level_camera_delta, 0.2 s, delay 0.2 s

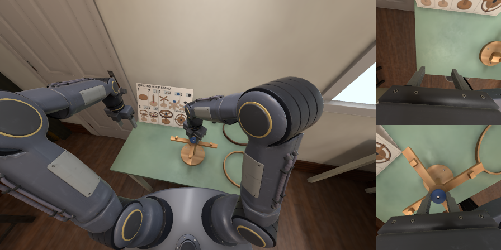R 32 575 355, 0 100 0, 76 0 -65, 37. L -306 502 397, 0 100 0, 98 0 -18, 67. Base. Camera 763, 0 79 62, 100 0 0

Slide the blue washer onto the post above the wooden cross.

R500509500501500500515 L500500500500500500500
